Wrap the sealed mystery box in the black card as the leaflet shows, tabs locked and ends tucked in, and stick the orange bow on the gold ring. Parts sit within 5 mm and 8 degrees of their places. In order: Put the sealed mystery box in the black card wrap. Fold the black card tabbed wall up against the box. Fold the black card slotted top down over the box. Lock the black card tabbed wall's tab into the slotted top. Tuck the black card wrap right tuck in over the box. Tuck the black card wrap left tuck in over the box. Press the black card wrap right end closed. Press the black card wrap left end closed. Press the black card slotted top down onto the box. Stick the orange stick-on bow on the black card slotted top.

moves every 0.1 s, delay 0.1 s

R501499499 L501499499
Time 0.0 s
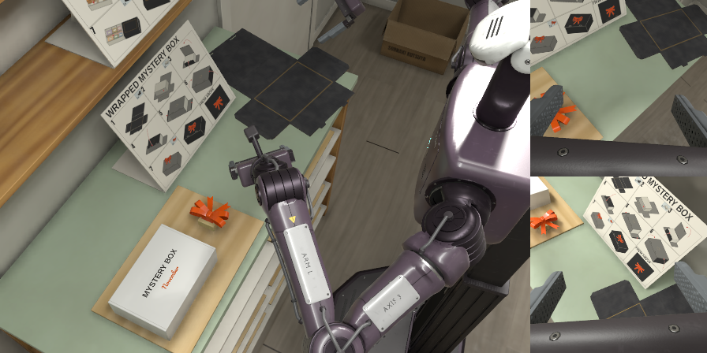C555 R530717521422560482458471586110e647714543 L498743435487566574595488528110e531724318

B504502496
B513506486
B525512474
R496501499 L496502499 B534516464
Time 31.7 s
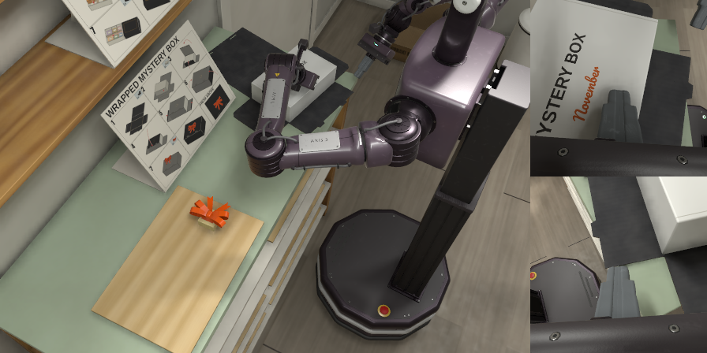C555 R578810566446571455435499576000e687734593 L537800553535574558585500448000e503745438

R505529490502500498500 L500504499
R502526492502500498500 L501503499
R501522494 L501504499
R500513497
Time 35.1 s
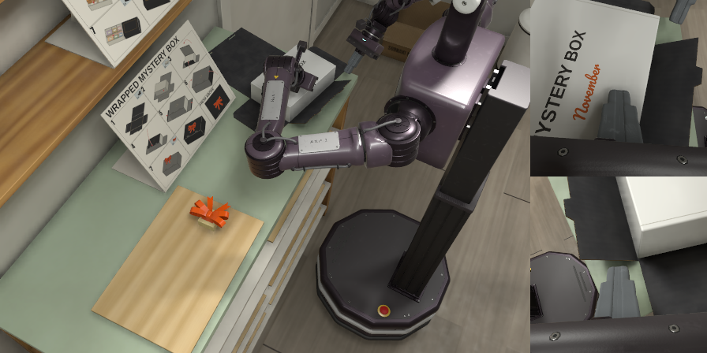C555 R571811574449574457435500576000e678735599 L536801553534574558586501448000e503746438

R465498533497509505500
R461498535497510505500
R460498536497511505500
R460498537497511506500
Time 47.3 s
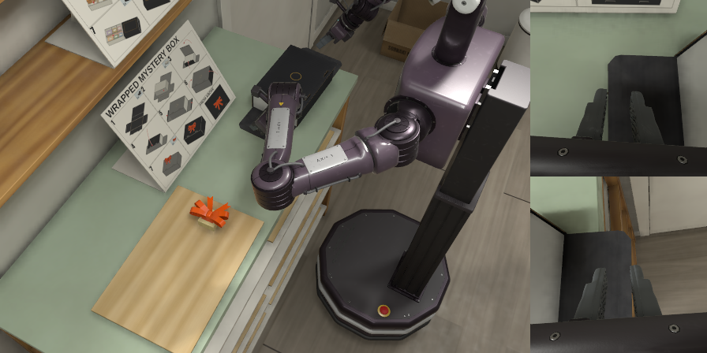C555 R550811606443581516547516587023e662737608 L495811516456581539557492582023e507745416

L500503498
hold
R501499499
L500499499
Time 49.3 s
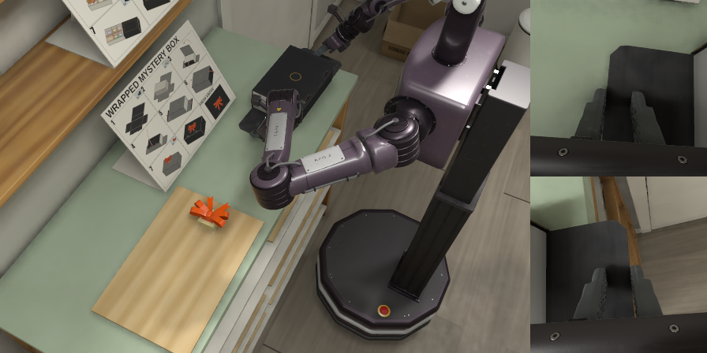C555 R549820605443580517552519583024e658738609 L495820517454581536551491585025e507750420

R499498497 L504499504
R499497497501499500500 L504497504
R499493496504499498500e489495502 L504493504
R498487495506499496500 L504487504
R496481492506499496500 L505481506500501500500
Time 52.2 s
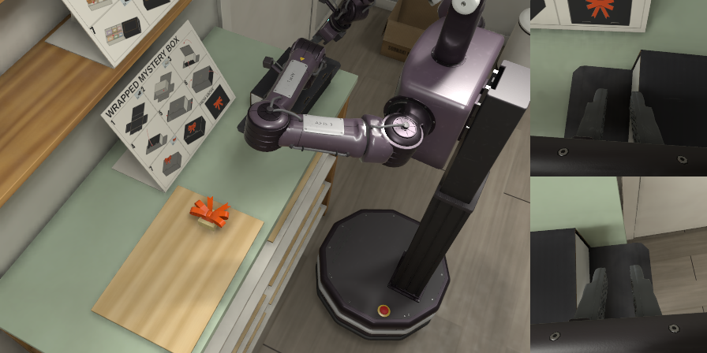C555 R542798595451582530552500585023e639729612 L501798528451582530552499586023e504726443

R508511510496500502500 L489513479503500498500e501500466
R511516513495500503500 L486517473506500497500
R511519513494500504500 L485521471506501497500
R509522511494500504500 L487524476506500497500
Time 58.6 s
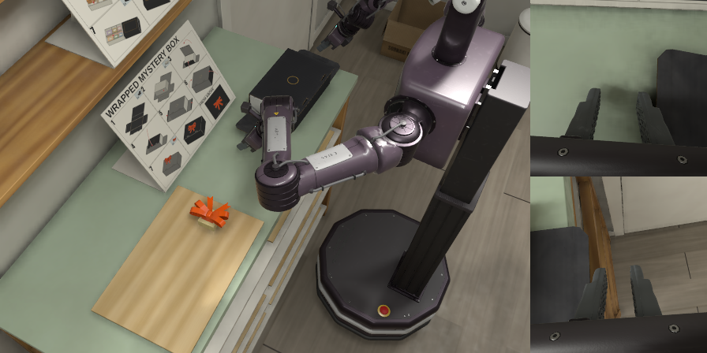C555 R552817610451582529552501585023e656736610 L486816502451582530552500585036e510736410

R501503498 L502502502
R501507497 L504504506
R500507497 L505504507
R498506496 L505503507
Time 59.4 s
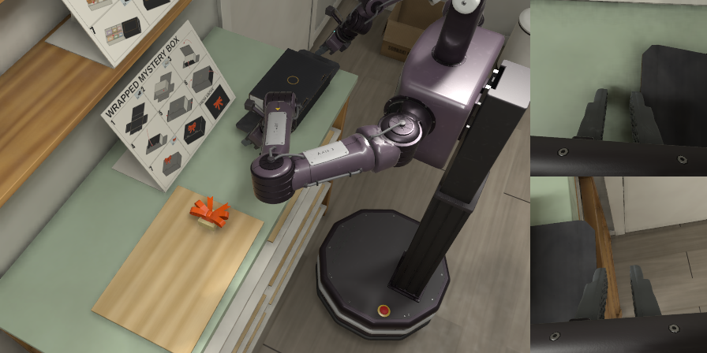C555 R551820608451582530553500585023e652737611 L488818507451582530552500585022e507737416

R492471485499499501500 L508477511
R489468480 L512471517e495485519
R485469475 L515471523e494483529
R483474471 L517475526e494481535
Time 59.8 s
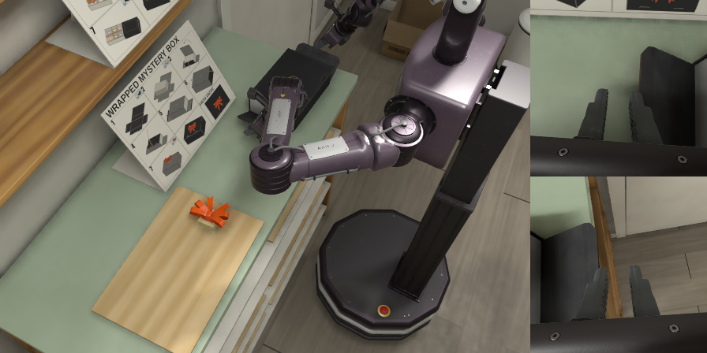C555 R548808603452582531553500585021e649733611 L491808511450582529552501585022e506732421

R483480471 L518481527e497475538
R483482474e464485500 L516483526e501467538
R491489483 L511490514e502479522
L505495503
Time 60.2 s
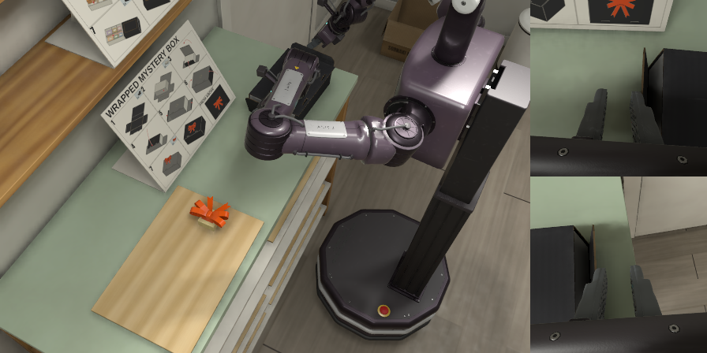C555 R541799592451582530553501585023e635729612 L498799522451582530552500585023e504721437

hold
hold
hold
hold
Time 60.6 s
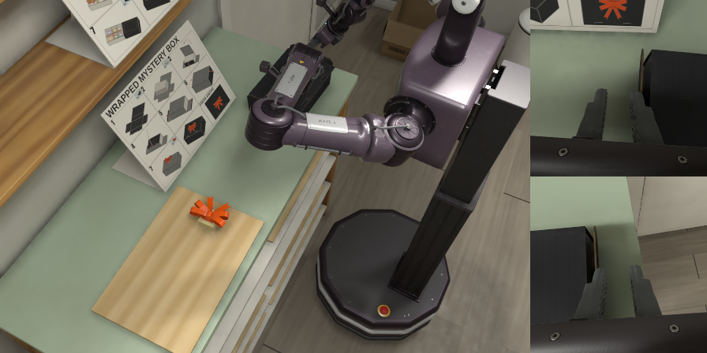C555 R540798591451582530553501585023e633728612 L499798523451582530552500585023e505719438

hold
R498499494500500500477 L503499504501500500477
R495499490 L506499508e501494512
R494499489 L507499509500500500500e502490515
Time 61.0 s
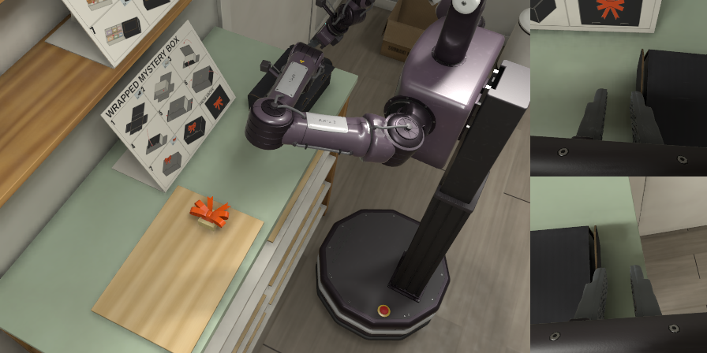C555 R539797589451582530553501585023e632727612 L500798525451582530552500585023e505719439

R495499490 L507499508e503490514
R497499492 L506499507e503492512
R497499493 L505499505e502494509
R497499492 L504499504e503492509
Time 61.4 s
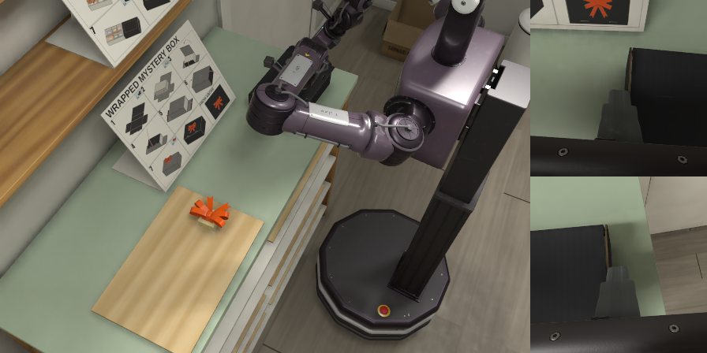C555 R537797586451582530553501585000e627726611 L502798528451582530552500585000e506715445

R497501493 L504500505e503493509
R497502492 L505502506e501498508
R497504492 L505504506
R498506494 L504506504
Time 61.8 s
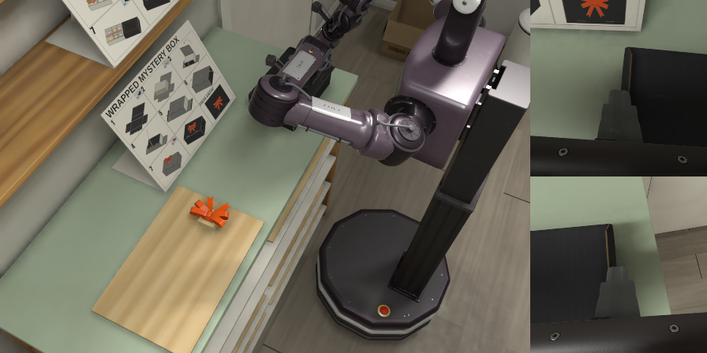C555 R536798584452582531553500585000e623726611 L503798530450582529552501586000e507712449

R499507497 L502507502
R501508499 L501508499
R502509501 L499508497
R504509503 L498509495
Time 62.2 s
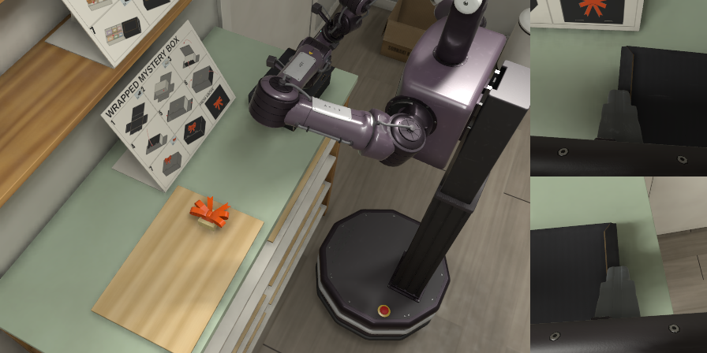C555 R536799584450581531553500585000e623726611 L503799530450581530552500586000e507713449

R505508506 L497508493
R505507506 L496507492
R505507505 L496507492
hold
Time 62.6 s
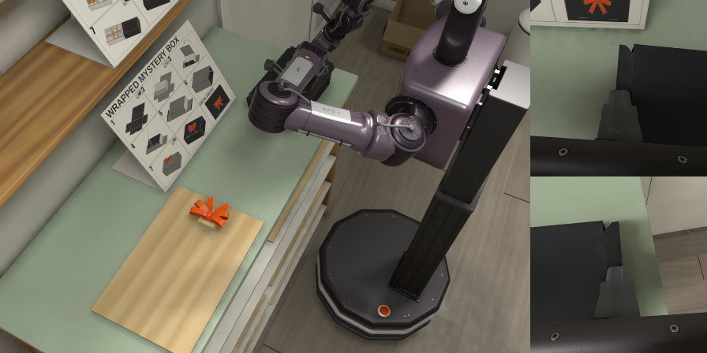C555 R538800586450581530553501585000e627728612 L502800528450581531552500585000e506714446

R501504498 L501504499
R499503496 L503503502
R498502494 L504503504
R497503493 L504503505
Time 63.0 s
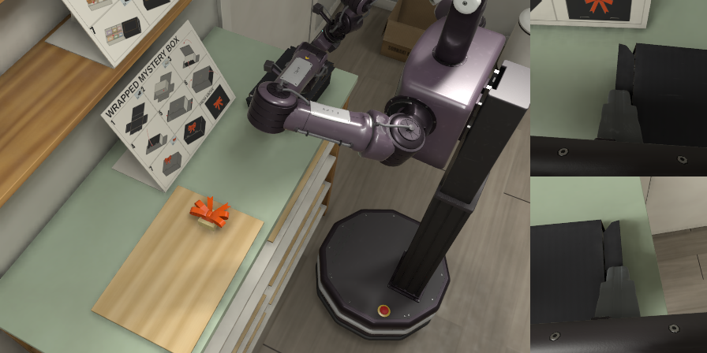C555 R537801586451582530553501585000e627728612 L502801528450581531552500585000e506714446

R498503494 L504503504
L502503501
R500502498 L501503500
R500501498 L501501500
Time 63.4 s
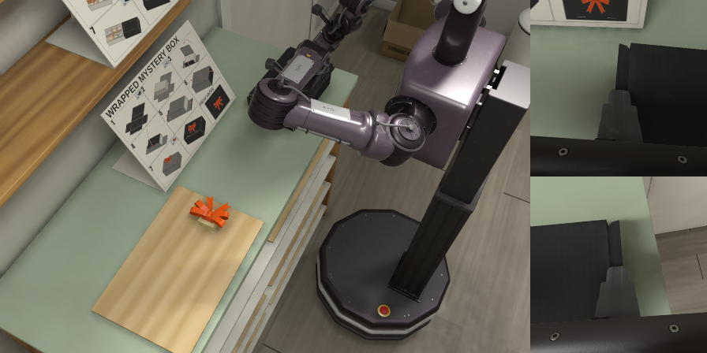C555 R537801585451582531553500585000e624728611 L502801529450581530552501586000e506714449

R500499498 L501499500
R501497499 L501497499
R501494499 L500495499
R502490501 L500491497
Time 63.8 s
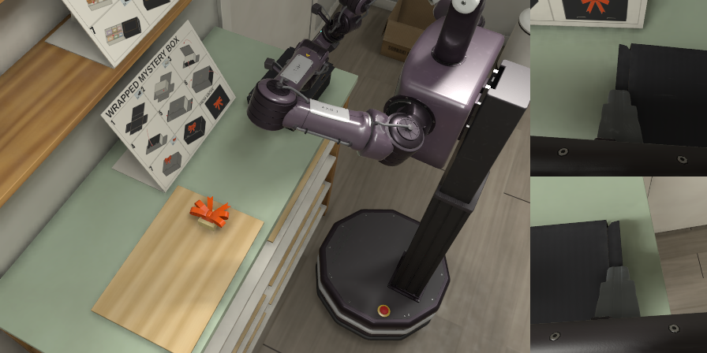C555 R537800585451582530553500585000e625727611 L502800529451582530552500585000e507714448

R504489502 L500489495
R503493501 L500492496
R501497499 L500497498
hold
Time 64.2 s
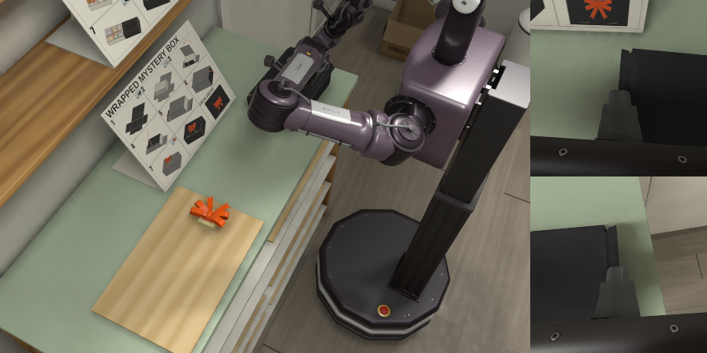C555 R538797586451582530553501585000e627726612 L502797528451582530552500585000e507712445

hold
R503499496498498502540 L504499498503503498540
R506498493495495504540 L508498497506505497540
R507498491493494504540 L510498496507505496540
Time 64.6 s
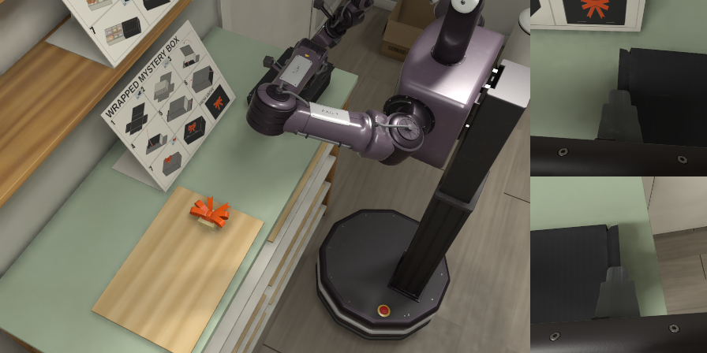C555 R538797585449582526551504586000e629727612 L503797528453582534555496584000e506713443

R507499491493495504540 L511499497507506496540
R506501492493495504537 L510501497507506496531
R506502493493494504500 L508502497507505496500e502508475
R507504493493494504500 L509503497507505496500
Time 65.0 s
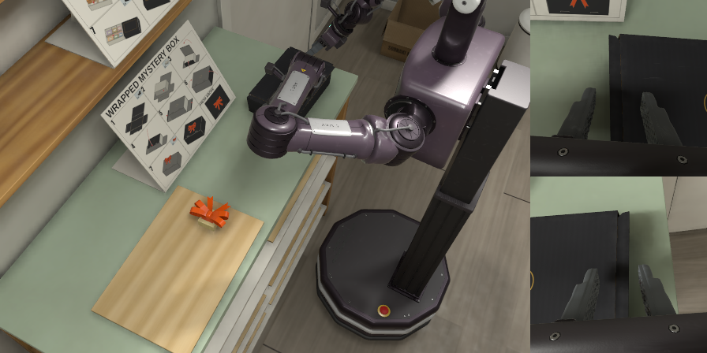C555 R541797582442581513543516589046e641731612 L507797527462580546561484578047e506717431

R507505493494495504500 L509504497506506496500
R504507493496497503500 L506507499504504497500
R500509494 L504510501
R496506494 L504507505
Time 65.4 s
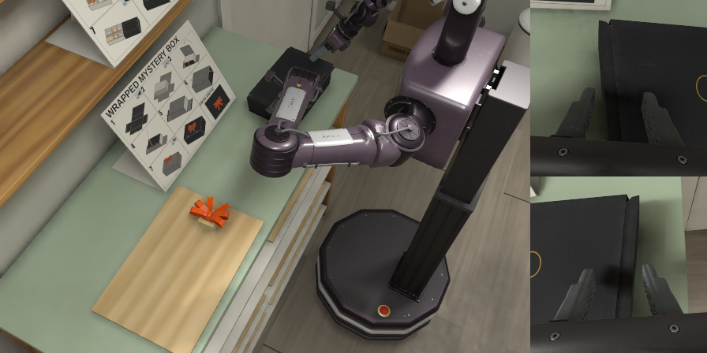C555 R543799579438578504536525590047e652734611 L510799526469578554565476572047e507721422

R495502492 L505503507
R496501491 L506501508
R497501491 L506501506
R497501492 L505502505
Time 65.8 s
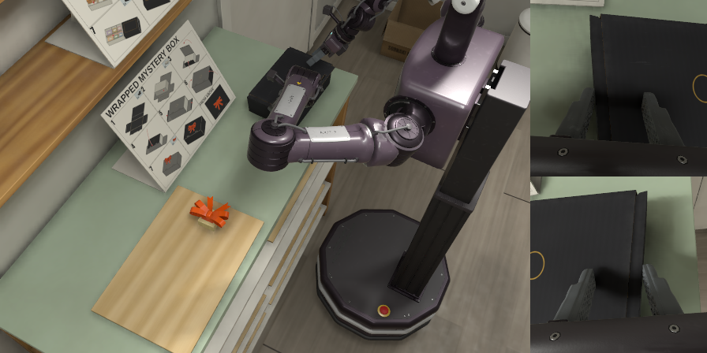C555 R541801576438578504537524590048e648734612 L512801530469578554564476573048e506721426

R497503492e490497501 L505503505
R496503493 L505503506
R496503492 L505503506
R496503492 L505504506
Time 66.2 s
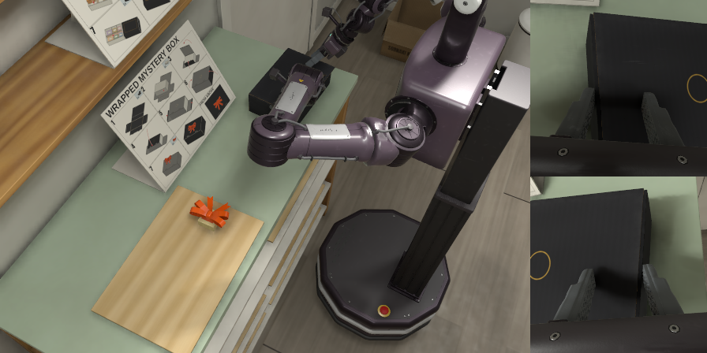C555 R540801575438578505537524590048e645733612 L513801531468578554564476573048e505721429

R496503491 L505503507
hold
R497503492 L505503505
L505503505
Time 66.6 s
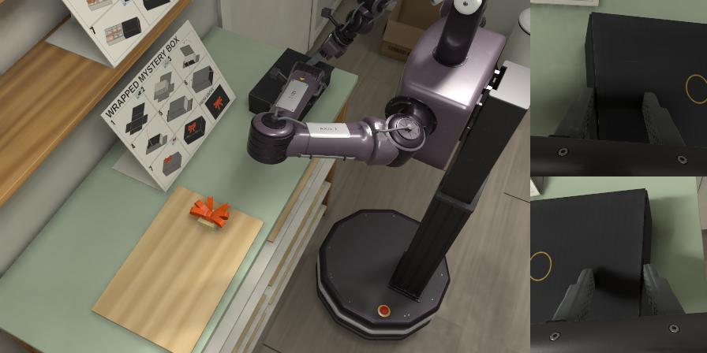C555 R539801574438578506538523590050e643733612 L513801532467578553564477573049e505721431

hold
L504502504
R500500497 L501500499
R503496503499498500500 L497495494500501499500
R503487509502500499500 L492485490497498502500
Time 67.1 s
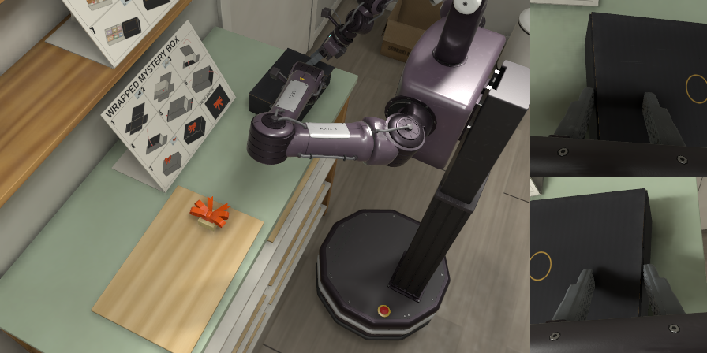C555 R539801574438578505538524590049e643733612 L513801532468578553564476573049e505721430

R503478512504502498500 L488477487495496503500
R503480513505500498500 L485482476496496503500e506488486
R503487512506497499500 L480491464497496503500e509496468
R503494508505496500500 L478497455497496502500
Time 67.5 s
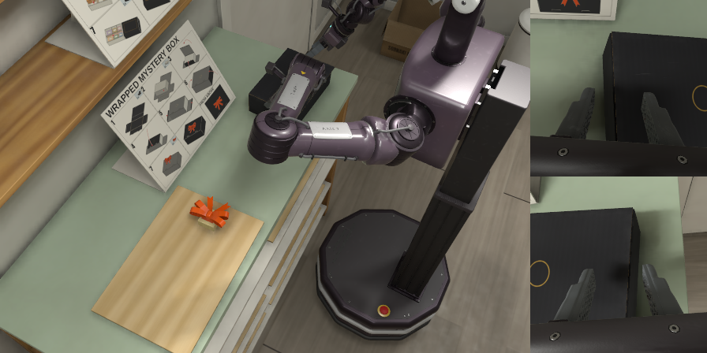C555 R540795579440579509539519590047e645731612 L508795527464580549562482576047e507717426

R502497505503497500500 L478500450498496502500
R502498505502497500500 L479501450498497502500
R503498505502497500500 L479502450498497502500
R504499506502496500500 L478502451498496502500
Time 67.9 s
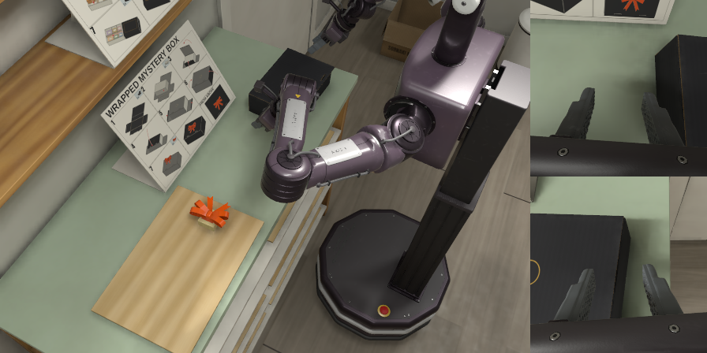C555 R541793583440579510533513593047e648731611 L497794505458580543558487581047e514722403

R504499507503496501500 L478502451498496501500
R504499507503496501500 L479502451497497501500
R504499507503495501500 L478501451497497502500
R503499507503495500500 L478501451498496502500
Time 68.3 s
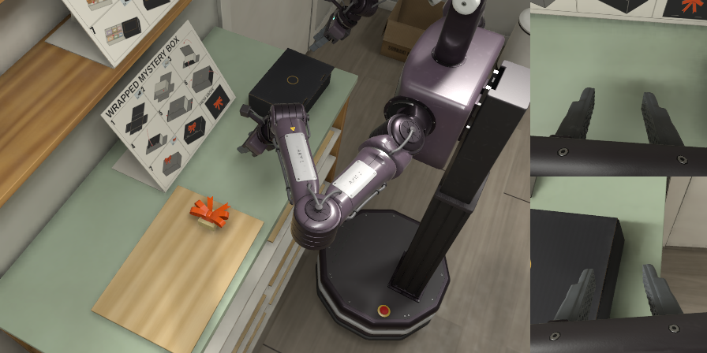C555 R542792586439578510527509596047e653732611 L487795483455581538554491584047e530733383

R503499507503496500500 L479502451498496502500
R503498507503496501500 L479502451498496502500e534521484
R504498507502495501500 L478501451498497502500e530520489
R504499507502495500500 L478500452498497502500e526515491
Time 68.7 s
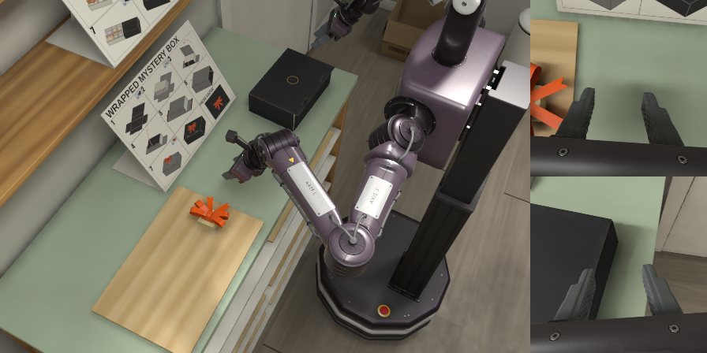C555 R543792589438578509521506598047e657733610 L478796464451580534550494586047e547743373

R504499507503496500500 L480501453498496502500e521511495
R503499506502497501500 L484501462498497502500e515508497
R503499504501497501500 L488500472498498501500e508504498
R503500503501498500500 L492500481e504503499
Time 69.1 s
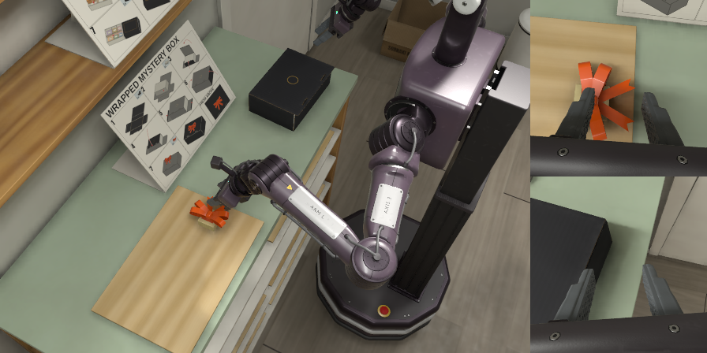C555 R545791592437577508514502599047e660734608 L469796443447580529546498589047e557749370

R502499503501499500500 L495500487499499501500e503500499
L498500493e501500500
R501499500 L501499498
hold
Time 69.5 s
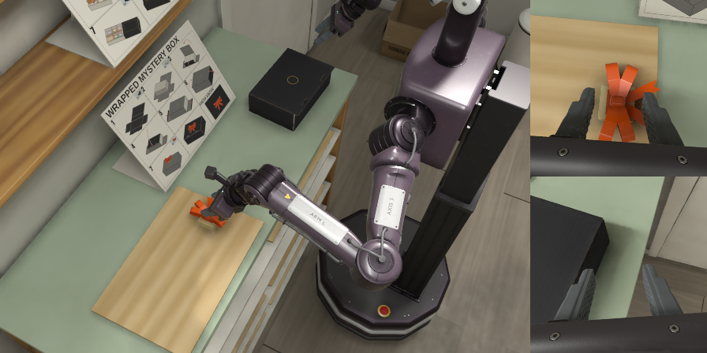C555 R545791593436577507512501599047e662734608 L465797435446580527544500590047e559750369

hold
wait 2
L501498501
R502500501
hold
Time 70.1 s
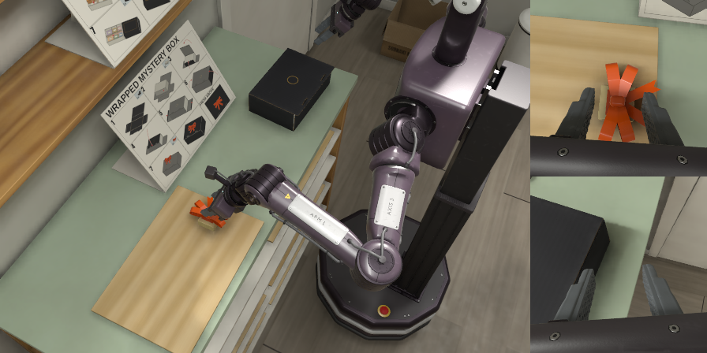C555 R545791593436577507512501599047e661734608 L465797435446580527544500590047e559750369

hold
hold
L498508501500500499500
L495516503499500498500
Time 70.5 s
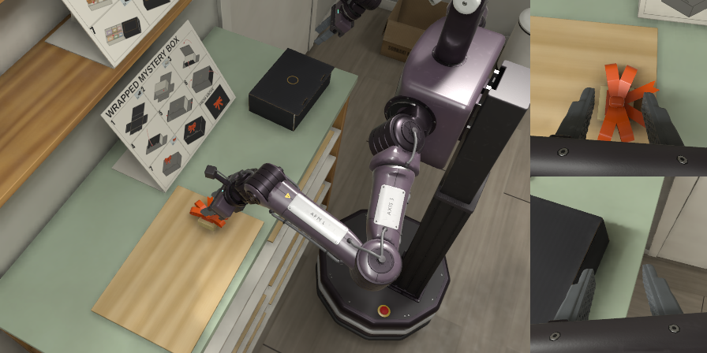C555 R545792594436577507512501599047e662734608 L465797435446580527544500590047e559750369

L495517503499500498500
L496515502500500498500
L498513501500500499500
L500511500
